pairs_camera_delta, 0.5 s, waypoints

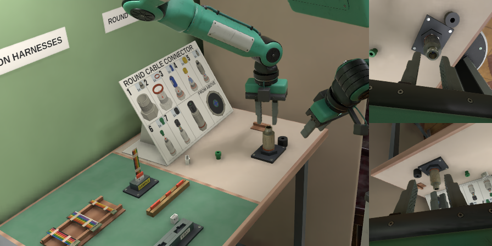R 331 16 1144, -22 53 82, -85 32 -43, 45. L 240 -10 1295, 11 88 46, 94 7 -34, 32. Base. Camera 1528, -9 -88 -46

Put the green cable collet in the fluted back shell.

R: position x=+0 y=+0 z=+0 | L: position x=-108 y=+29 z=+10 rotation rx=-3.4 ry=-28.2 rz=-14.9 | base forward=+0 left=+0 turn_left=+0.0
